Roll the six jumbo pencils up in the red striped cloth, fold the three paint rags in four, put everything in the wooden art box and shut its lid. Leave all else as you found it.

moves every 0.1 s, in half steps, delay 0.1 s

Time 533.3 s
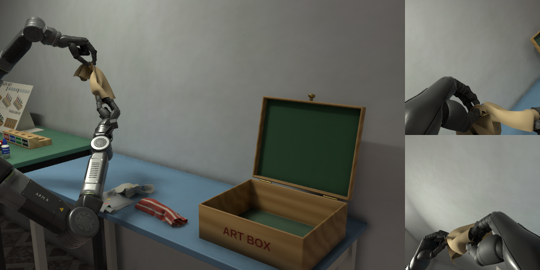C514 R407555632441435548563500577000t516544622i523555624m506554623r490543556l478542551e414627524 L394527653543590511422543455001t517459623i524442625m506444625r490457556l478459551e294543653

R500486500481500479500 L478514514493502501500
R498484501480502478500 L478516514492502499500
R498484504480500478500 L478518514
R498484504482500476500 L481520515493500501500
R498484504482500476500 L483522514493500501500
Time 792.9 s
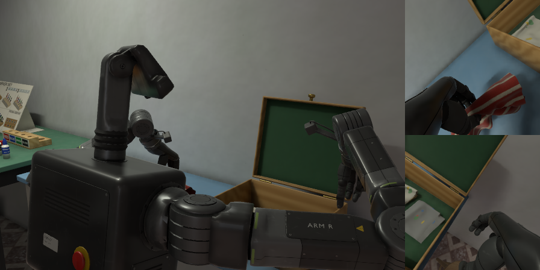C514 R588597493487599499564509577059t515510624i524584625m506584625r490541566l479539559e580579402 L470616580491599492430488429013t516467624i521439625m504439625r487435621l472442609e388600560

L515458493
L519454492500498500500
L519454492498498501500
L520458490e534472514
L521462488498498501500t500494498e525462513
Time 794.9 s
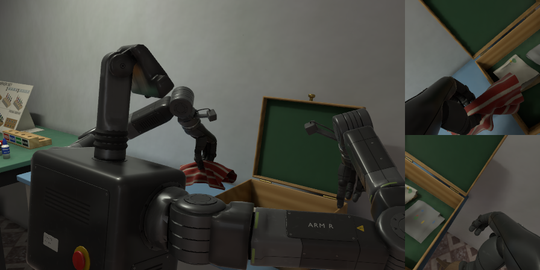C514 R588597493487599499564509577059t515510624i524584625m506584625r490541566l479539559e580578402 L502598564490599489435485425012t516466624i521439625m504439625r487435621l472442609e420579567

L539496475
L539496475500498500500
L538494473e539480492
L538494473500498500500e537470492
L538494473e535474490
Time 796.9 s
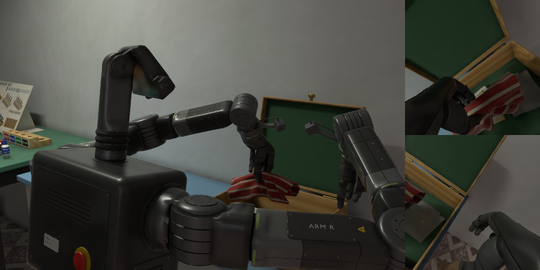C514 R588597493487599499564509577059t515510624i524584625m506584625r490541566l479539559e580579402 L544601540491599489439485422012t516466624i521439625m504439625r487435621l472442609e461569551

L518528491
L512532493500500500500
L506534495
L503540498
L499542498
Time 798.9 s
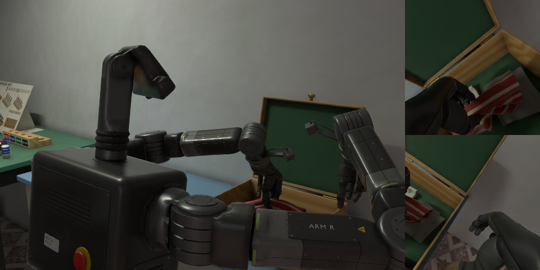C514 R588597493487599499564509577059t515510624i524584625m506584625r490541566l479539559e580579402 L548619538491599489439486422012t516466624i521439625m504439625r487435621l472442609e463579550

hold
hold
hold
hold
hold
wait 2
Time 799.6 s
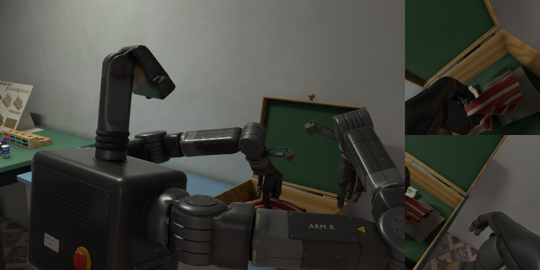C514 R588597493487599499564509577059t515510624i524584625m506584625r490541566l479539559e580579402 L548619538491599489439486422012t516466624i521439625m504439625r487435621l472442609e463579550

hold
hold
hold
hold
hold
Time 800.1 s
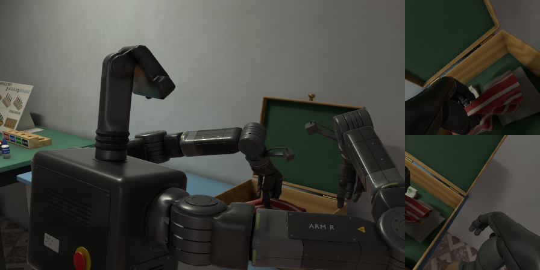C514 R588597493487599499564509577059t515510624i524584625m506584625r490541566l479539559e580579402 L549619538491599489439486422012t516466624i521439625m504439625r487435621l472442609e463579550

hold
hold
hold
hold
hold
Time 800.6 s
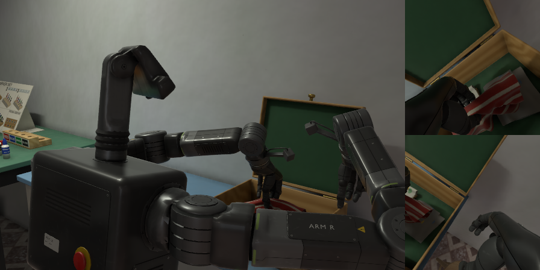C514 R588597493487599499564509577059t515510624i524584625m506584625r490541566l479539559e580579402 L549619538491599489439486422012t516466624i521439625m504439625r487435621l472442609e463579550

hold
hold
hold
hold
hold
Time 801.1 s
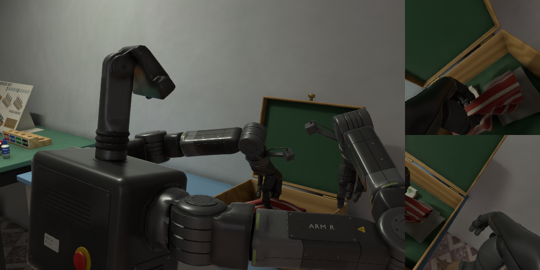C514 R588597493487599499564509577059t515510624i524584625m506584625r490541566l479539559e580579402 L549619538491599489439486422012t516466624i521439625m504439625r487435621l472442609e463579550

hold
hold
hold
hold
hold
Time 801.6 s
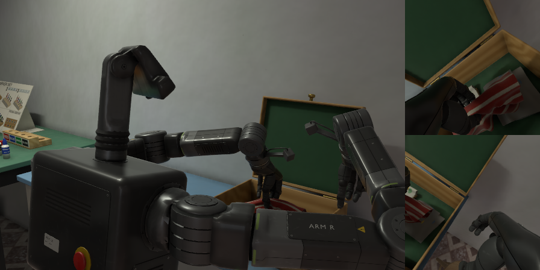C514 R588597493487599499564509577059t515510624i524584625m506584625r490541566l479539559e580579402 L549619538491599489439486422012t516466624i521439625m504439625r487435621l472442609e463579550

hold
hold
hold
hold
hold
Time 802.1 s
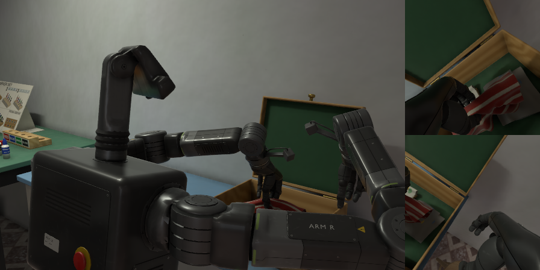C514 R588597493487599499564509577059t515510624i524584625m506584625r490541566l479539559e580579402 L549619538491599489439486422012t515466624i521439625m504439625r487435621l472442609e463579550

hold
hold
hold
L496500498502500499500
L495502496505500496500
L494506495509500493500e494498505
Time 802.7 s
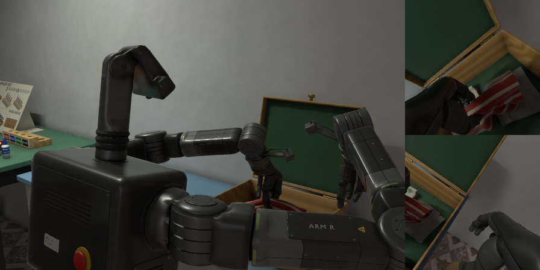C514 R588597493487599499564509577059t515510624i524584625m506584625r490541566l479539559e580579402 L548620538492599490439487422012t515466624i521439625m504439625r487435621l472442609e463579550

L492508493513500490500
L491510492513500490500
L493512491513500490500
L494514492513500490500
L494512492514500489500
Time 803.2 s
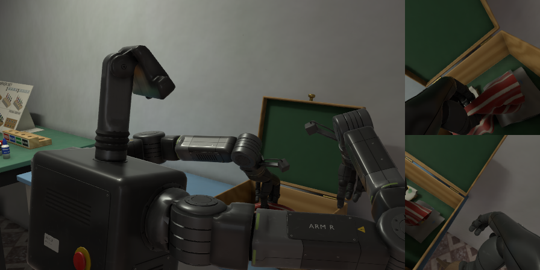C514 R588597493487599499564509577059t515510624i524584625m506584625r490541566l479539559e580579402 L547623536500600501439501421012t515466624i521439625m504439625r487435621l472442609e460581552

L492512493513500490500
L492512493511500491500
L492512493507500492500
L492512493505500494500
L494512495505500496500
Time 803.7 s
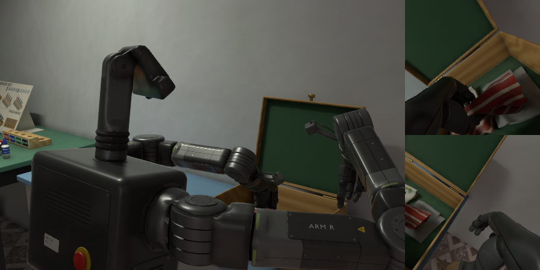C514 R588597493487599499564509577059t515510624i524584625m506584625r490541566l479539559e580579402 L547627535508599509439512422012t515466624i521439625m504439625r487435621l472442609e459583553

L494514495505500496500
L494514495505500496500
L492512493
L492510493
L491510492498500501500
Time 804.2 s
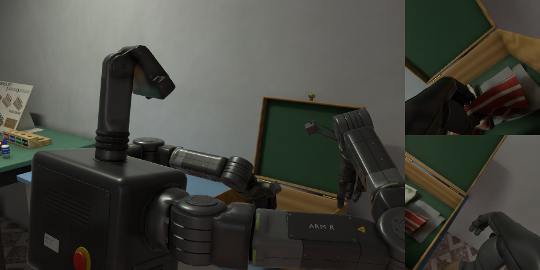C514 R588597493487599499564509577059t515510624i524584625m506584625r490541566l479539559e580579402 L546630534510599512439516422012t515466624i521439625m504439625r487435621l472442609e459586552

L490508490495500504500
L488506491494500505500
L488504491492500506500
L490504490491500507500
L489504489491500507500e502496499
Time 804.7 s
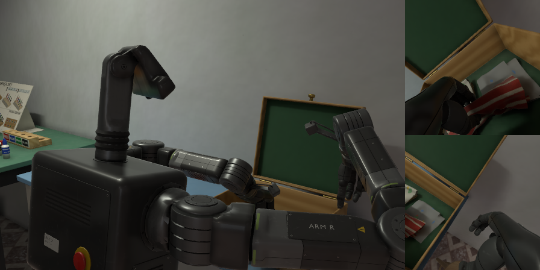C514 R588597493487599499564509577059t515510624i524584625m506584625r490541566l479539559e580579402 L543633532506600508439510421012t515466624i521439625m504439625r487435621l472442609e459587552

L489504489491500507500
L490504490491500507500
L491504492489500509500
L491504492489500509500
L490504490487500510500
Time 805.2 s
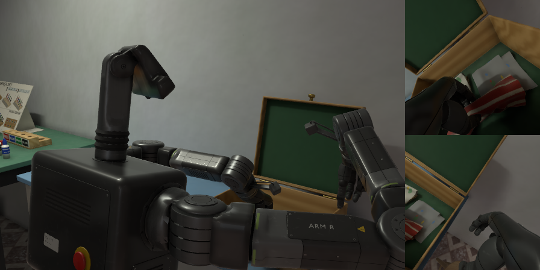C514 R588597493487599499564509577059t515510624i524584625m506584625r490541566l479539559e580578402 L541635529498600498439497421012t515466624i521439625m504439625r487435621l472442609e459587552

L490504490487500510500
L491504492487500510500
L491504495489500509500
L494504495488500507500
L495502496492500506500
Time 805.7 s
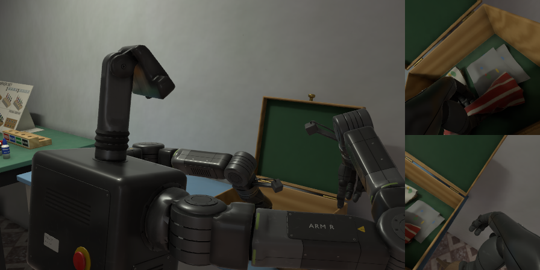C514 R588597493487599499564509577059t515510624i524584625m506584625r490541566l479539559e580578402 L539636526490599488439484422012t515466624i521439625m504439625r487435621l472442609e459588552

L495502496494500505500
hold
hold
hold
hold
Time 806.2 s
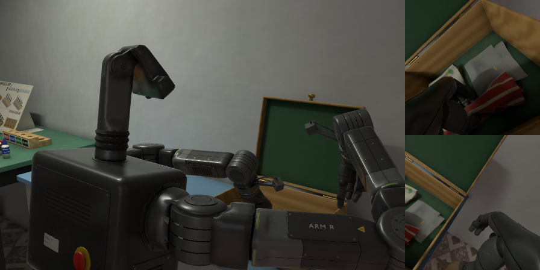C514 R588597493487599499564509577059t515510624i524584625m506584625r490541566l479539559e580578402 L539636526488598485440481423012t515467624i521439625m504440625r487435621l472442609e459589552

hold
hold
hold
hold
hold
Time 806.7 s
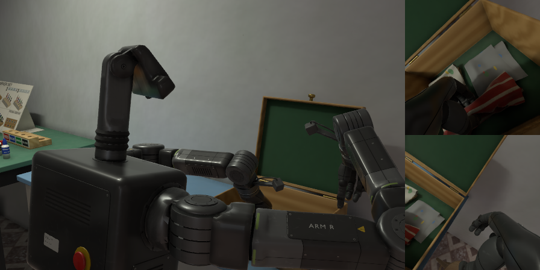C514 R588597493487599499564509577059t515510624i524584625m506584625r490541566l479539559e580578402 L539636526488598485440481423012t515467624i521439625m504440625r487435621l472442609e459589552

hold
hold
hold
hold
hold
hold
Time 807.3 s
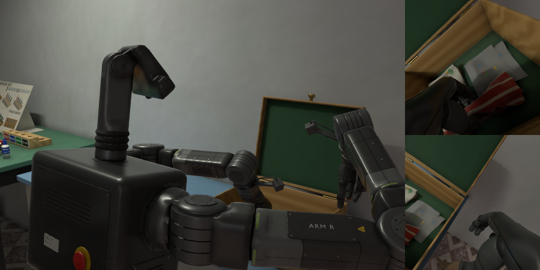C514 R588597493487599499564509577059t515510624i524584625m506584625r490541566l479539559e580578402 L539636526488598485440481423012t515467624i521439625m504440625r487435621l472442609e459589552

hold
hold
hold
hold
hold
